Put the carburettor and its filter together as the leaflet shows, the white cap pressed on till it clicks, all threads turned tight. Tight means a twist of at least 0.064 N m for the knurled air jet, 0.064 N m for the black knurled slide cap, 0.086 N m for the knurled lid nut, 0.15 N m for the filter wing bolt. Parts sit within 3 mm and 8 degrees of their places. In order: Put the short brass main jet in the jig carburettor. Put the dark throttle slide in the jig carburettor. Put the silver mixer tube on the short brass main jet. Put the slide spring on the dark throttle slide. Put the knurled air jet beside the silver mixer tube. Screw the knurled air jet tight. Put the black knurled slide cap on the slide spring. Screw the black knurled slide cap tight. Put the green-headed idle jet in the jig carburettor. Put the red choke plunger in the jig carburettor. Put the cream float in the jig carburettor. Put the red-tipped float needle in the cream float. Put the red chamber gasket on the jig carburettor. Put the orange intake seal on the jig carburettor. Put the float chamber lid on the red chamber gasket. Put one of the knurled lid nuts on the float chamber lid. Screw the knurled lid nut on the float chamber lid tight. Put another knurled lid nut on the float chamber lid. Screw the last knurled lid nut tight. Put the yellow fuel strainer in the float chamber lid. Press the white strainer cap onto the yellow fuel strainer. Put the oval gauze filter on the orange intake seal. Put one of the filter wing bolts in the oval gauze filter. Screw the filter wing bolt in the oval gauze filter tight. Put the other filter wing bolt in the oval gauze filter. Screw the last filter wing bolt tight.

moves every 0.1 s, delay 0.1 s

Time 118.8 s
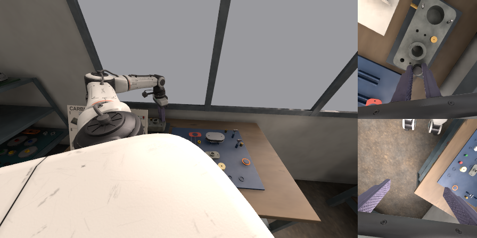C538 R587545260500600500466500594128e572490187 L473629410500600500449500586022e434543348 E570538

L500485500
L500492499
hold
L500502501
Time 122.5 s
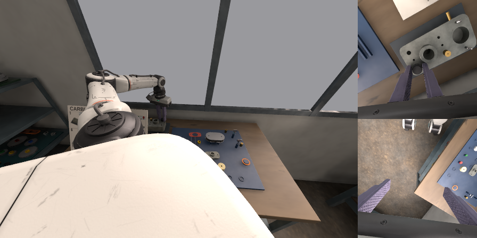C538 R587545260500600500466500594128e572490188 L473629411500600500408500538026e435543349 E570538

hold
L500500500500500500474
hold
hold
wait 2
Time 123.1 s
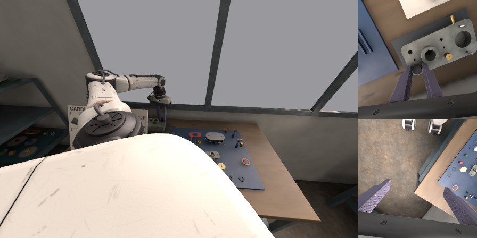C538 R587545260500600500466500594128e572490188 L473629411500600500406500534023e435543349 E570538

L500500500
L500500500500504500500
L500500500500523500500
L500500500500543500500e500503500
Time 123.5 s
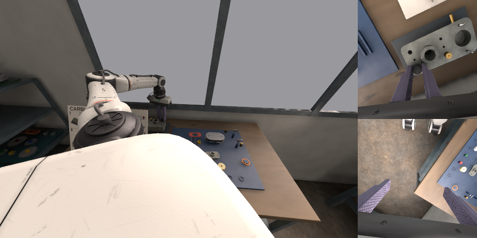C538 R587545260500600500466500594128e572490188 L473629411500600500409500541022e435543349 E570538

L500500500500551500500
L500500500500553500500
L500500500500554500500
L500500500500553500500
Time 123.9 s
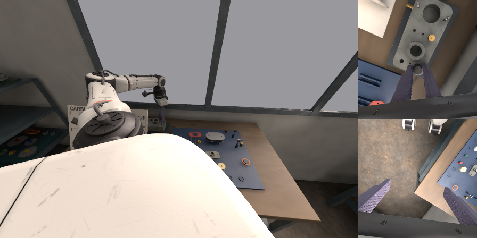C538 R587545260500600500466500594128e572490188 L474629411500600500465500594022e435543349 E570538

L500500500500553500500e500502500
L500500500500550500510
L500500500500531500504
L500500500500506500500
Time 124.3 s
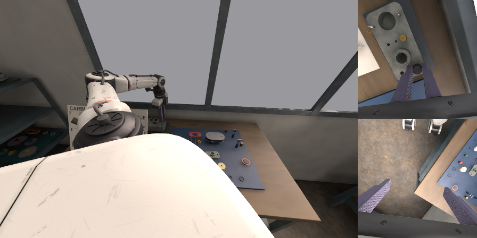C538 R587545260500600500466500594128e572490188 L474629411500600500538500593022e434543349 E570538

L500500500500478500500
L500500500500457500500
L500500500500448500500e500502499
L500500500500447500500
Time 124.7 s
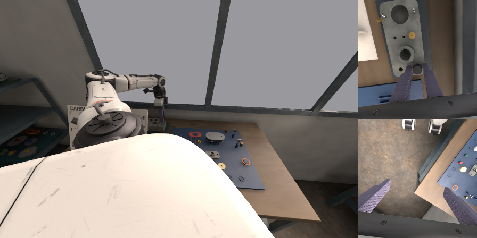C538 R587545260500600500466500594128e571490188 L474629411500600500498500600026e435543349 E570538

L500500500500447500500
L500500500500447500500
L500500500500447500500
L500500500500450500500e501502501
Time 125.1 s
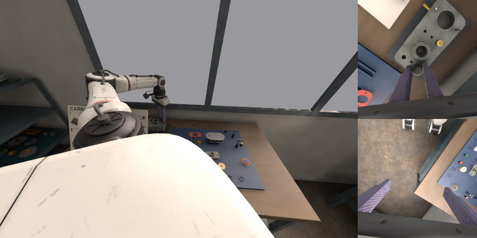C538 R587545260500600500466500594128e572490188 L473629411500600500426500567026e435543349 E570538

L500500500500469500500
hold
hold
L500500500500500500474
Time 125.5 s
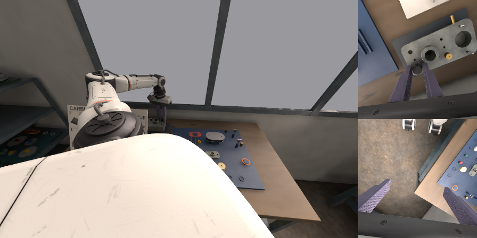C538 R587545260500600500466500594128e571490188 L473629411500600500406500535026e435543349 E570538

hold
hold
hold
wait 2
L500500500500504500500
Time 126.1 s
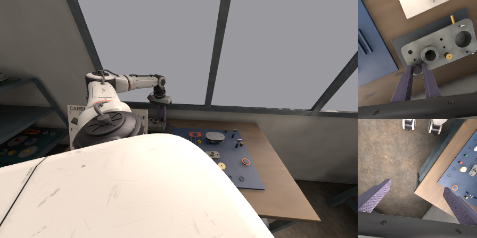C538 R587545260500600500466500594128e571490188 L473629411500600500406500535022e435543349 E570538

L500500500500523500500
L500500500500543499500
L500500500500551500500
L500500500500553500500e501502501
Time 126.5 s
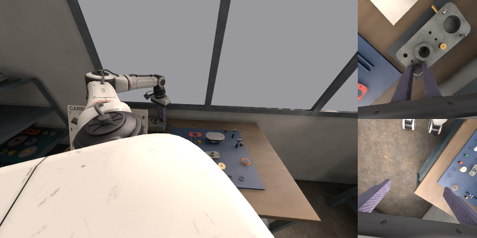C538 R587545260500600500466500594128e571490188 L473629411500600500430500572022e435543349 E570538

L500500500500553500500
L500500500500553500500
L500500500500553500500
L500500500500550500510e501502501
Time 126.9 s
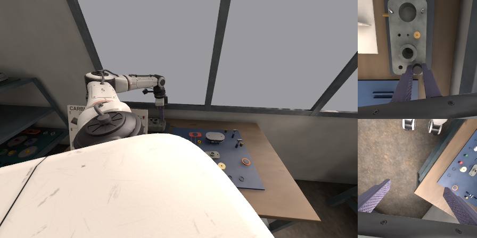C538 R587545260500600500466500594128e571490188 L474629411500600500505500600022e434543349 E570538

L500500500500531500504
L500500500500506500500
L500500500500479500500
L500500500500457500500
